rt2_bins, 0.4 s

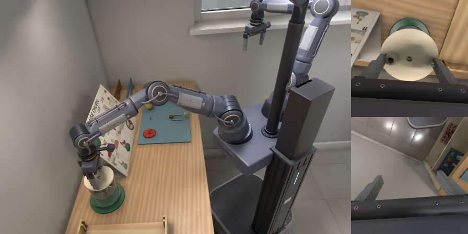R 381 -230 338, 0 0 -100, 0 100 0, 110. L 139 797 166, 0 0 -100, -90 43 0, 96. Base. Camera -600 794 1001, 68 -34 -65, -50 -86 -7

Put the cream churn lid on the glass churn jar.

0 128 128 128 128 128 128 0 128 128 121 128 128 128 58 128 128 128
